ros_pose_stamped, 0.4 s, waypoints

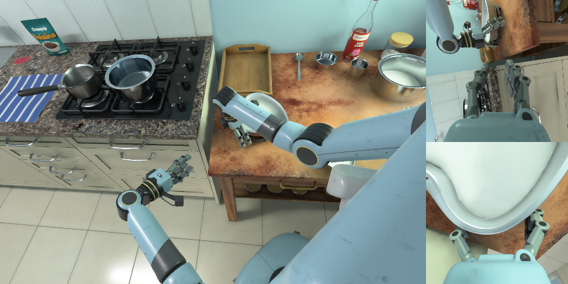R 537 -186 8, -5 -19 -98, -96 26 0, 104. L 513 67 116, 21 -92 -34, -8 33 -94, 34. Camera 118 175 792, 49 -27 -83, -63 -77 -12
right_pose: {position: {x: 0.5373, y: -0.1864, z: 0.0081}, orientation: {x: 0.604, y: -0.791, z: 0.060, w: 0.076}}
right_gripper: {position: 0.1040}
left_pose: {position: {x: 0.5134, y: 0.0672, z: 0.1158}, orientation: {x: -0.091, y: 0.814, z: -0.570, w: 0.062}}
left_gripper: {position: 0.0344}

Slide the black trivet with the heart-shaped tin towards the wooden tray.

right_pose: {position: {x: 0.4941, y: -0.2287, z: 0.0069}, orientation: {x: 0.600, y: -0.794, z: 0.059, w: 0.080}}
right_gripper: {position: 0.1039}
left_pose: {position: {x: 0.5130, y: 0.0667, z: 0.1161}, orientation: {x: -0.091, y: 0.814, z: -0.570, w: 0.063}}
